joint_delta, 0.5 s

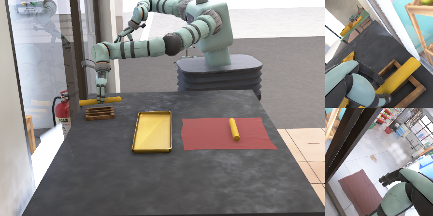R joints 84 72 -68 134 82 -93 108, 470 -159 123, 0 0 -100, 99 10 0, 81, tips 13 -10 103, 18 89 104, 3 90 105. L joints 69 64 -52 61 80 -111 140, 615 528 58, 8 0 -100, 4 -100 0, 17, tips 13 -24 105, 18 -54 105, 3 -54 106. Torso joints 182. Base. Camera 573 2183 606, -12 -93 -34, -99 14 -3

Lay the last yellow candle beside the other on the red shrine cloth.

R499500500499499501499500t500500500i500500500m500500500 L407663500652643430680485t501489497i500507498m500504499 B500500500
